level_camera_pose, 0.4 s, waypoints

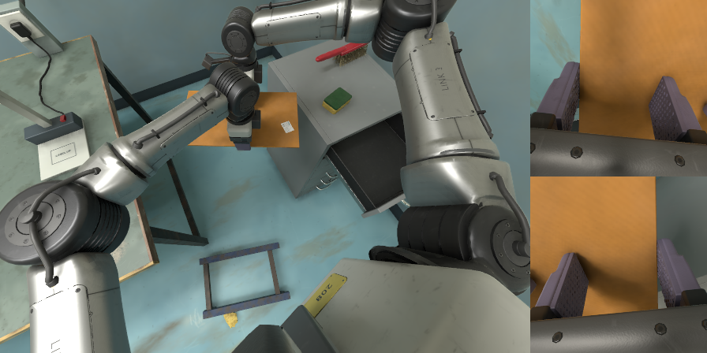R -56 452 438, 0 100 -9, 2 9 100, 65. L -59 452 302, 0 100 9, 2 -9 100, 65. Base. Camera 1345, 0 93 36, 100 0 0
R486613359500600491502509600065 L485613325500600509502491600065 B500500500

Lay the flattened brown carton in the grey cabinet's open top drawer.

R486613358500599489502511599064 L485613326500599510502490599064 B521495350
